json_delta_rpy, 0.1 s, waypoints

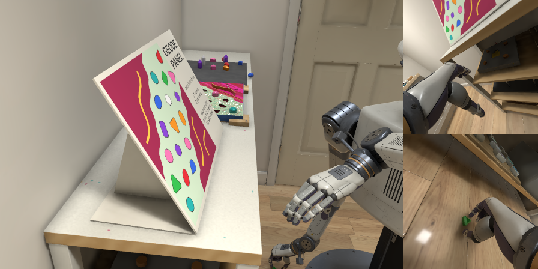R 82 -390 32, 2 -3 -100, 69 -73 3, 22, tips 15 21 124, 15 73 126, 6 43 74, -10 40 66, -21 39 59. L 381 22 762, 34 0 -94, -94 -2 -34, 96, tips 15 12 123, 21 -106 124, 4 -106 125, -13 -107 122, -28 -104 102. Base. Camera 832 470 1257, -34 -82 -45, -93 37 2

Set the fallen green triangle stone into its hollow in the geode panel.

{"right": {"position": {"x": 7.1, "y": -7.3, "z": 4.8}, "rotation": {"roll": 0.0, "pitch": 0.0, "yaw": 0.8}, "grip": 0.23, "thumb": {"thumb_x": 0.1, "thumb_y": 0.0, "thumb_z": 0.0}, "index": {"index_x": -0.9, "index_y": 0.0, "index_z": 0.0}, "middle": {"middle_x": -0.1, "middle_y": 1.0, "middle_z": -1.3}, "ring": {"ring_x": 0.0, "ring_y": 0.1, "ring_z": -0.2}, "little": {"little_x": 0.3, "little_y": 0.0, "little_z": 0.0}}, "base": {"forward": -0.3, "left": 0.2, "turn_left": 0.0}}
